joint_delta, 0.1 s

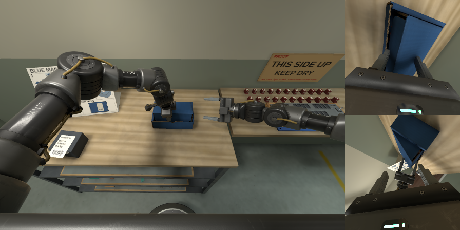R joints 65 51 -98 98 -2 10 11, 585 -166 179, 42 82 -38, -67 0 -74, 80. L joints 86 2 -114 75 -55 -15 72, 617 19 107, 33 -10 -94, 94 2 33, 67. Torso joints 884. Base. Head 0 52. Camera 125 0 713, 62 0 -79, 0 -100 0

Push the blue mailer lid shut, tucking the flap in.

R499500500498501502500500 L496486500480478518504512 B500500500
